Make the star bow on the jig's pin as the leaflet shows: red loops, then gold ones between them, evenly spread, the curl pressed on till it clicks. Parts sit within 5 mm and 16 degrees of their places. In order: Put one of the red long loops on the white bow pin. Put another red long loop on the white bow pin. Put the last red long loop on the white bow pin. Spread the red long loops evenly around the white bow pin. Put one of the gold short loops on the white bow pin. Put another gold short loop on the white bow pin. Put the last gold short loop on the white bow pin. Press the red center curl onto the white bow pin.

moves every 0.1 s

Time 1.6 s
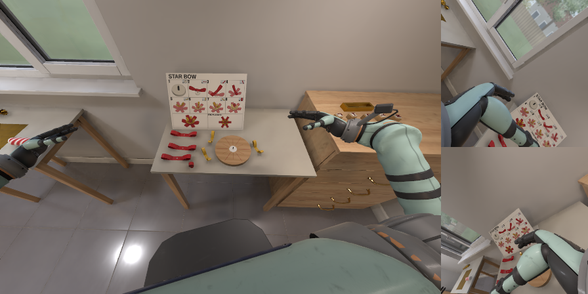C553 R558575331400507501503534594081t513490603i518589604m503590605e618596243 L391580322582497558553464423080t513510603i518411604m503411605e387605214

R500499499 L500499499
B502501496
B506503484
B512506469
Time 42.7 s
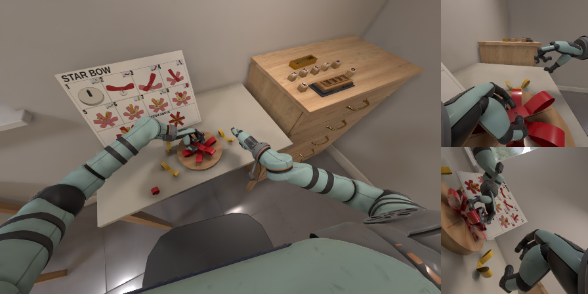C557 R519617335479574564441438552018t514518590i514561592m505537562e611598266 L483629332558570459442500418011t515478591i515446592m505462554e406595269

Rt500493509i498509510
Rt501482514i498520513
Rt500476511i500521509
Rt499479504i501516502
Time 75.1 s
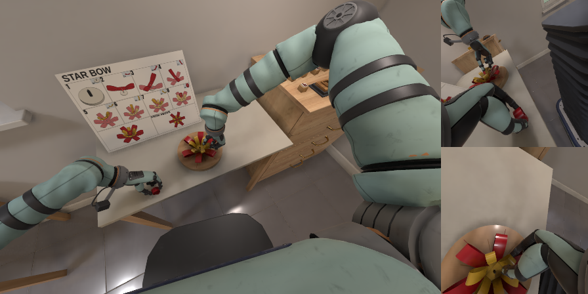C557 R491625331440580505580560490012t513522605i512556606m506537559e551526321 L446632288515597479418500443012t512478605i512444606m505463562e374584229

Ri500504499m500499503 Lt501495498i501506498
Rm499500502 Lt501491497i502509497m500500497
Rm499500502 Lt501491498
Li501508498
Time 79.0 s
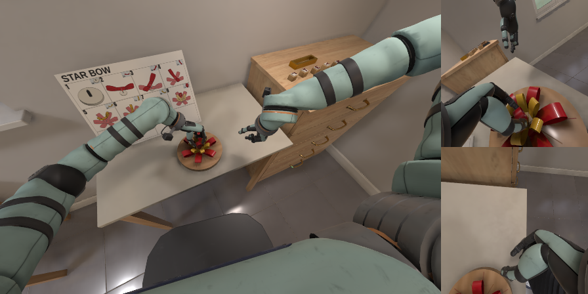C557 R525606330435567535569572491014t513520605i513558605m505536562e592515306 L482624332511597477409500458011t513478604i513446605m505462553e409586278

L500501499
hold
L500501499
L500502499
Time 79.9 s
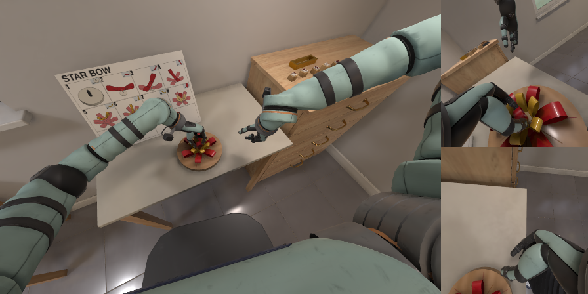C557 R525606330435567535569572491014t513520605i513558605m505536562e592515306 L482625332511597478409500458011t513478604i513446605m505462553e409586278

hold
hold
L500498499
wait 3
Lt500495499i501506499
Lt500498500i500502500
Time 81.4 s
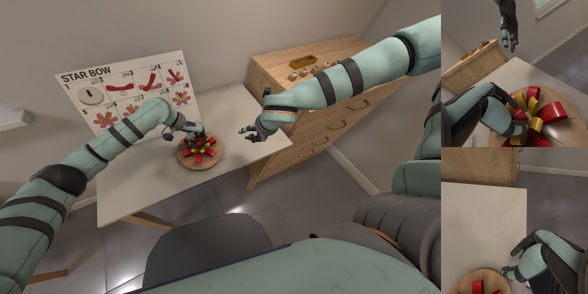C557 R525606330435567535569572491014t513520605i513558605m505536562e592515306 L482625332511597477409500458018t513482604i513441606m505462554e410586278

Lm500500505
L499497499i500499500m500500505
L499491498m500500505
L499484498
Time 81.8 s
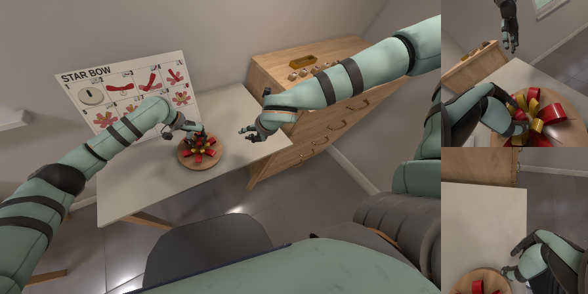C557 R525606330435567535569572491014t513520605i513558605m505536562e592515306 L482622332511597478409500458018t513482604i513439606m505463561e409585278

L497477496499498499500m500500502
L492475493498496498500m500500501
L485485488496493495500
L479495484494489492500
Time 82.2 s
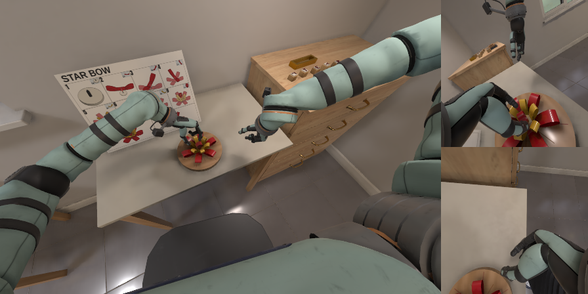C557 R525606330434567535569572491014t513520605i513558605m505536562e592515306 L477615328518595475413503450018t513482604i513439606m506463562e403582276

L476499481493488491500
L476501481492488492500
L477501481492487492500
L477501481493488491500
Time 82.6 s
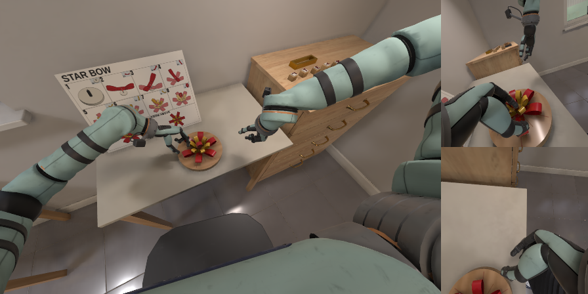C557 R525606330434567535569572491014t513520605i513558605m505536562e592515306 L467615320536588470426507433018t513482604i513439606m506463562e391586263

L477501481493488491500
L477501481493488492500
R500498499 L477501481493488492500
L477501481493488492500
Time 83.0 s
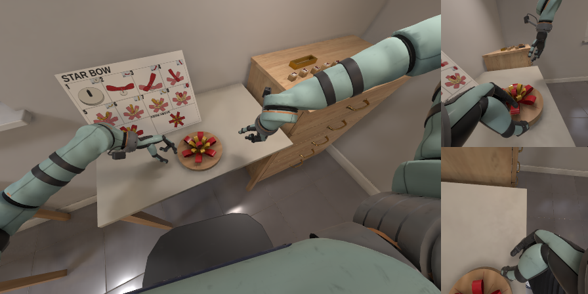C557 R525606330434567535569572491014t513520605i513558605m505536562e592515306 L457616312552580470441508420018t513482604i513439606m506463562e382588248

L479501482493489492500
L482501484494490493500
L487501488496493495500
L492500492497495496500
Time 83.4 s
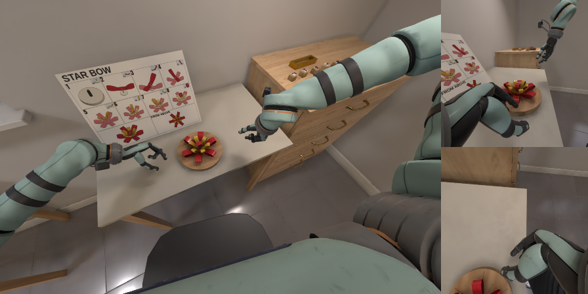C557 R525606330435567535569572491014t513520605i513558605m505536562e592515306 L451616307563573471452507412018t513482604i513439606m506463562e377588235

L496499496
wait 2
L501499499
hold
L501499499
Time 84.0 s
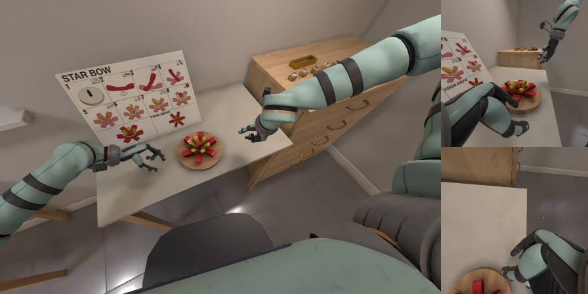C557 R525606330435567535569572491014t513520605i513558605m505536562e592515306 L450617306564571472454506411018t513482604i513439606m506463562e377587233

L502499499
hold
hold
hold
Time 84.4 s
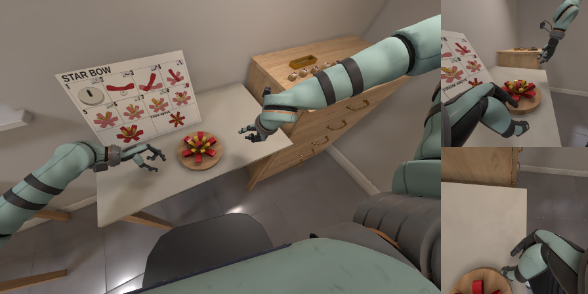C557 R525606330435567535569572491014t513520605i513558605m505536562e592515306 L450617306564571472454506411018t513482604i513439606m506463562e377588233

hold
hold
hold
hold
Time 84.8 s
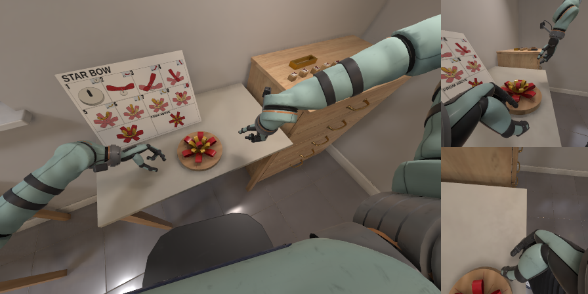C557 R525606330435567535569572491014t513520605i513558605m505536562e592515306 L450617306564571472454506411018t513482604i513439606m506463562e377588233

hold
hold
hold
hold
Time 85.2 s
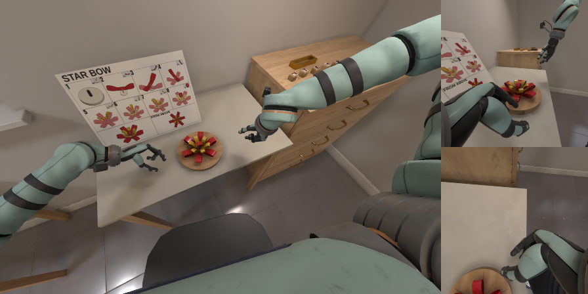C557 R525606330435567535569572491014t513520605i513558605m505536562e592515306 L450617306564571472454506411018t513482604i513439606m506463562e377588233

done
